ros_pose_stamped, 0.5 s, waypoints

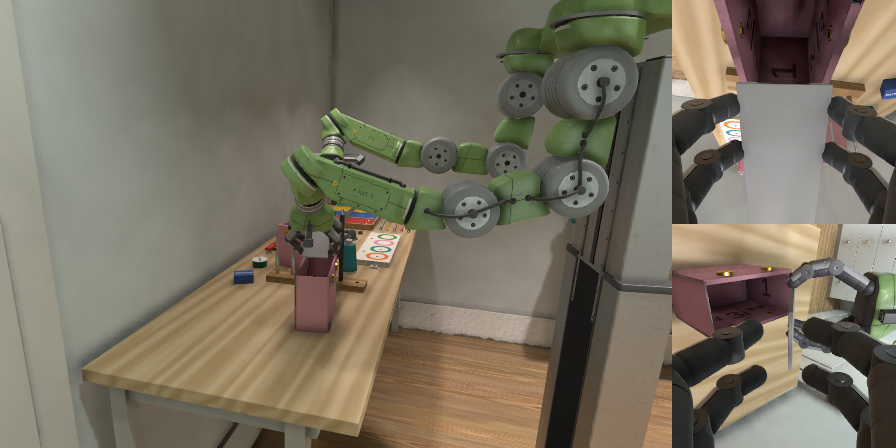R 560 -83 286, -2 73 -69, -5 68 73, 25, tips 18 -21 146, 18 21 147, -18 21 146, -18 -21 147. L 565 44 191, 3 -64 -77, 100 5 0, 55, tips 18 35 146, 18 -36 146, -18 -35 146, -18 35 146. Base. Camera 394 992 487, 13 -96 -25, -99 -14 2
right_pose: {position: {x: 0.5603, y: -0.0833, z: 0.2856}, orientation: {x: 0.029, y: -0.918, z: -0.397, w: 0.000}}
right_gripper: {position: 0.0254}
right_thumb: {thumb_x: 0.0185, thumb_y: -0.0208, thumb_z: 0.1464}
right_index: {index_x: 0.0184, index_y: 0.0206, index_z: 0.1468}
right_middle: {middle_x: -0.0184, middle_y: 0.0205, middle_z: 0.1462}
right_ring: {ring_x: -0.0184, ring_y: -0.0209, ring_z: 0.1467}
left_pose: {position: {x: 0.5648, y: 0.0439, z: 0.1911}, orientation: {x: 0.648, y: 0.681, z: -0.236, w: 0.246}}
left_gripper: {position: 0.0545}
left_thumb: {thumb_x: 0.0182, thumb_y: 0.0350, thumb_z: 0.1462}
left_index: {index_x: 0.0184, index_y: -0.0356, index_z: 0.1462}
left_middle: {middle_x: -0.0184, middle_y: -0.0353, middle_z: 0.1463}
left_ring: {ring_x: -0.0184, ring_y: 0.0353, ring_z: 0.1461}
base: {forward: 0.0000, left: 0.0000, turn_left: 0.000}

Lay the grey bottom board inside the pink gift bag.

right_pose: {position: {x: 0.5684, y: -0.0486, z: 0.2619}, orientation: {x: 0.022, y: -0.907, z: -0.421, w: 0.011}}
right_gripper: {position: 0.0257}
right_thumb: {thumb_x: 0.0185, thumb_y: -0.0209, thumb_z: 0.1460}
right_index: {index_x: 0.0184, index_y: 0.0214, index_z: 0.1464}
right_middle: {middle_x: -0.0184, middle_y: 0.0208, middle_z: 0.1462}
right_ring: {ring_x: -0.0184, ring_y: -0.0206, ring_z: 0.1464}
left_pose: {position: {x: 0.5637, y: 0.0439, z: 0.1913}, orientation: {x: 0.648, y: 0.681, z: -0.236, w: 0.246}}
left_gripper: {position: 0.0395}
left_thumb: {thumb_x: 0.0182, thumb_y: 0.0216, thumb_z: 0.1434}
left_index: {index_x: 0.0184, index_y: -0.0160, index_z: 0.1418}
left_middle: {middle_x: -0.0184, middle_y: -0.0155, middle_z: 0.1418}
left_ring: {ring_x: -0.0184, ring_y: 0.0160, ring_z: 0.1424}
base: {forward: 0.0000, left: 0.0001, turn_left: 0.000}
